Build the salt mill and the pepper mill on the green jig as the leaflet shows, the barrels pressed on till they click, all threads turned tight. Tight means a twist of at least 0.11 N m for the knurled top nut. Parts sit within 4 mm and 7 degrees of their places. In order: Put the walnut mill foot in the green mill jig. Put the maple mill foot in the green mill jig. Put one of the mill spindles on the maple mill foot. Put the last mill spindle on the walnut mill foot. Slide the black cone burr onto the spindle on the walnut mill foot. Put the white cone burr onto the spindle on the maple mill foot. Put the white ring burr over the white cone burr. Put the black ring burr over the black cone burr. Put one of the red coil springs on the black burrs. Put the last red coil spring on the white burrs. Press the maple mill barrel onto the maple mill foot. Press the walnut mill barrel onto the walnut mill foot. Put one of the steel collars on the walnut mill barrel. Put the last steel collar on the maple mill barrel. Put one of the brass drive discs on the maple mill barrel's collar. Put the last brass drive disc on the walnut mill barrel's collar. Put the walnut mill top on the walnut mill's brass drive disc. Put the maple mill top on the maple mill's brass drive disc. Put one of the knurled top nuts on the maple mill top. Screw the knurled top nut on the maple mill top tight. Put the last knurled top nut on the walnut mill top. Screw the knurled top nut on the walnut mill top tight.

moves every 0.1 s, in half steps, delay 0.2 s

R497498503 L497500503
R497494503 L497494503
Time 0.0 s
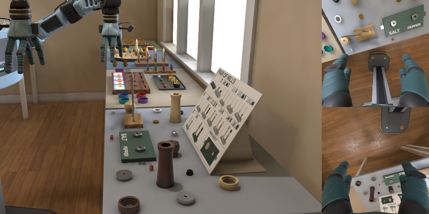C518 R400548502500600500514500599112t519434631i519566631m481566631r481434631e326501483 L451556592500600500486500401112t519566631i519434631m481434631r481566631e400514648

R497482501e504482501 L497482503e501486498
R499464502e504464501 L497464501e501468496
R499446502e504448501 L497448501e501452496
R497434503e503440503 L497434503e500444494
R497432503e503440503 L499432504e500442494
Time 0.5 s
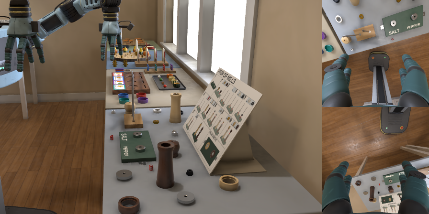C518 R400545502500600500514500599112t519434631i519566631m481566631r481434631e326497483 L451553592500600500486500401112t519566631i519434631m481434631r481566631e400510648

R497434503e503440503 L499434504e499442496
R497440503e504442501 L499440502e501444496
R499442502e504442501 L497442501e501444498
R499442502e504442501 L497444501e501446498
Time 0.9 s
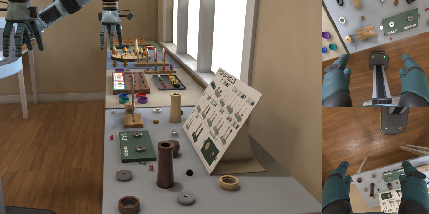C518 R400535502500600500514500599112t519434631i519566631m481566631r481434631e326490483 L451543592500600500486500401112t519566631i519434631m481434631r481566631e400503648

R497448501e504444499 L497448503e502446501
R497458503e503450497 L497460503e503452503
hold
hold
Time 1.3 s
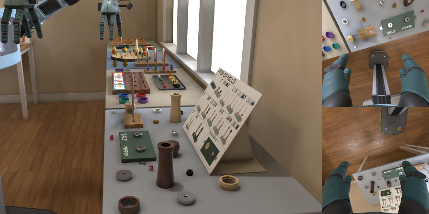C518 R400526502500600500514500599112t519434631i519566631m481566631r481434631e326480483 L451534592500600500486500401112t519566631i519434631m481434631r481566631e400493648

L499496504
hold
hold
hold
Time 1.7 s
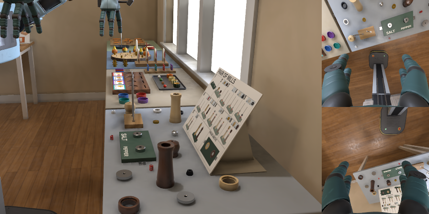C518 R400524502500600500514500599112t519434631i519566631m481566631r481434631e326476482 L451532592500600500486500401112t519566631i519434631m481434631r481566631e400490648

B501499501
B504495505
B509488512
B516481521
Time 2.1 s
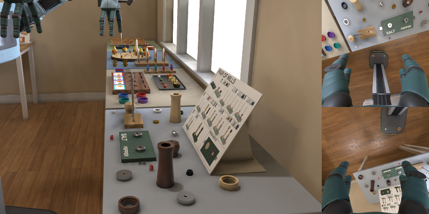C518 R400523502500600500514500599112t519434631i519566631m481566631r481434631e326476482 L451531593500600500486500401112t519566631i519434631m481434631r481566631e400490648

B522473529
B528466536
B533461542
B538457548
